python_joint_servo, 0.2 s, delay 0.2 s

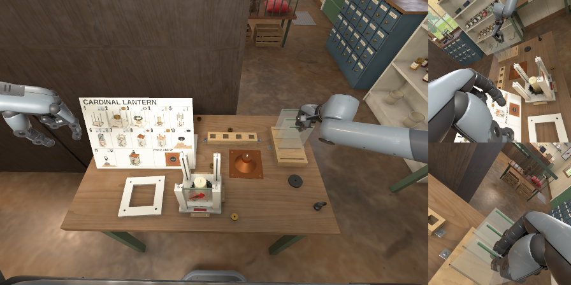R joints 56 73 -86 97 41 -33 67, 638 -323 1027, 0 0 -100, 100 0 0, 0, tips 16 40 123, 24 53 125, 6 53 124, -13 41 59. L joints 118 131 -123 118 -54 66 119, 387 331 1271, 0 0 -100, -50 86 0, 20, tips 17 -21 123, 26 -72 124, 6 -43 75, -13 -40 67. Torso joints 853. Base. Head 1 53. Camera 125 1 1600, 60 1 -80, 2 -100 0
right.servo_j([0.979, 1.282, -1.499, 1.685, 0.711, -0.582, 1.176])
right.gripper.move(0.000)
right.move_thumb(0.016, 0.040, 0.123)
right.move_index(0.024, 0.053, 0.125)
right.move_middle(0.006, 0.053, 0.124)
right.move_ring(-0.013, 0.041, 0.059)
left.servo_j([2.053, 2.294, -2.143, 2.066, -0.947, 1.151, 2.081])
left.gripper.move(0.020)
left.move_thumb(0.017, -0.021, 0.123)
left.move_index(0.026, -0.072, 0.124)
left.move_middle(0.006, -0.043, 0.075)
left.move_ring(-0.013, -0.040, 0.067)
torso.move(0.853)
base.move(0.000, 0.000, 0.000)
head.move(0.016, 0.921)

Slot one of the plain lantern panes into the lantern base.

right.servo_j([1.035, 1.344, -1.454, 1.883, 0.731, -0.736, 1.216])
right.move_thumb(0.022, 0.076, 0.102)
right.move_index(0.022, 0.032, 0.115)
right.move_middle(0.006, 0.035, 0.113)
right.move_ring(-0.013, 0.042, 0.057)
left.servo_j([2.053, 2.295, -2.144, 2.065, -0.947, 1.152, 2.079])
left.move_middle(0.006, -0.044, 0.074)
left.move_ring(-0.013, -0.040, 0.066)
